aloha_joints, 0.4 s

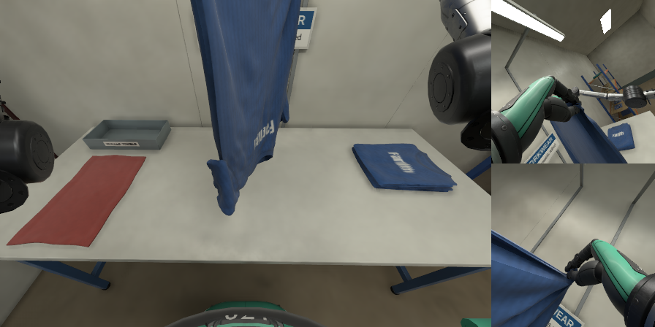R joints 102 14 -29 36 76 -38 -30, 748 -138 1539, 76 44 -48, 41 24 88, 0, tips 12 36 125, 23 44 124, 7 51 127, -10 43 56, -22 42 51. L joints 80 28 -11 95 108 -75 -11, 403 79 1526, 14 -80 -58, -10 58 -81, 0, tips 14 -40 124, 24 -49 125, 7 -49 126, -10 -43 56, -22 -42 51. Torso joints 349. Base. Head 0 43. Camera 98 0 1409, 71 0 -71, 0 -100 0
[1.396, 0.483, -0.193, 1.653, 1.878, -1.304, -0.195, 0.00, 0.014, -0.040, 0.124, 0.024, -0.049, 0.125, 0.007, -0.049, 0.126, -0.010, -0.043, 0.056, -0.022, -0.042, 0.051, 1.772, 0.238, -0.504, 0.631, 1.321, -0.668, -0.519, 0.00, 0.012, 0.036, 0.125, 0.023, 0.044, 0.124, 0.007, 0.051, 0.127, -0.010, 0.043, 0.056, -0.022, 0.042, 0.051, 0.349, 0.000, 0.000, 0.000, -0.001, 0.750]

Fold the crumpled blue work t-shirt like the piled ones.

[1.430, 0.478, -0.183, 1.614, 1.884, -1.306, -0.192, 0.00, 0.021, -0.083, 0.098, 0.016, -0.027, 0.113, 0.003, -0.026, 0.111, -0.010, -0.043, 0.056, -0.021, -0.041, 0.051, 1.793, 0.218, -0.498, 0.589, 1.327, -0.652, -0.546, 0.00, 0.022, 0.083, 0.098, 0.016, 0.026, 0.113, 0.003, 0.026, 0.111, -0.010, 0.043, 0.056, -0.021, 0.041, 0.051, 0.349, 0.000, 0.000, 0.000, -0.003, 0.749]
